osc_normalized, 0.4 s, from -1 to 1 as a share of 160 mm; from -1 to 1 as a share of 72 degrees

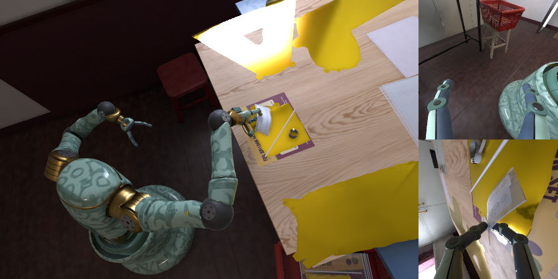R 562 -367 798, 66 -45 -60, -50 34 -80, 0, tips 0 -6 95, 0 5 95. L 359 49 650, -5 -84 -54, -100 6 -1, 83, tips 0 50 96, 0 -49 97. Camera 204 -482 1521, 27 29 -92, 47 -87 -13

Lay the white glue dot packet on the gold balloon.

[-0.008, 0.003, -0.054, 0.013, 0.019, 0.000, 1.00, 0.000, 0.000, 0.000, 0.000, 0.000, 0.000, 0.000, 0.000, 0.000, 0.000, 0.000, 0.000, -1.00, 0.000, 0.000, 0.000, 0.000, 0.000, 0.000]
